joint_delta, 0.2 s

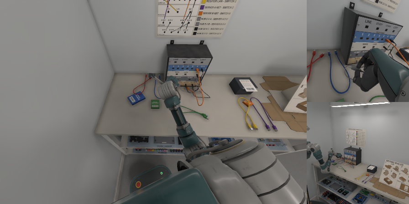R joints 8 13 -1 118 -21 -82 65, 545 -289 117, 45 1 -89, 47 -86 22, 0, tips 17 35 106, 19 54 109, 6 45 62, -11 43 56, -22 42 51. Torso joints 722. Base. Camera 119 -31 632, 53 -21 -82, -37 -93 0

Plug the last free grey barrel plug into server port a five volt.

R512498479479423457581500t500506497i501494496m500500500r500500500l500500500
